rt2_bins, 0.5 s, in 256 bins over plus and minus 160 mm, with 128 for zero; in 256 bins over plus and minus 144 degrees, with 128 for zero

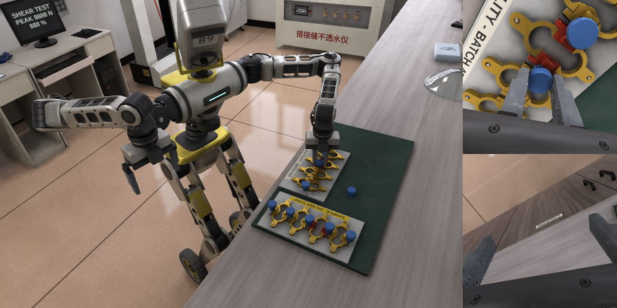R 292 -362 297, 0 0 -100, 0 100 0, 110. L 407 209 60, 0 0 -100, 76 65 0, 26. Base. Camera 934 -608 881, -61 48 -63, 66 74 -8

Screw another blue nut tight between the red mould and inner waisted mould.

0 128 128 128 128 128 128 0 128 128 128 128 128 146 160 128 128 128
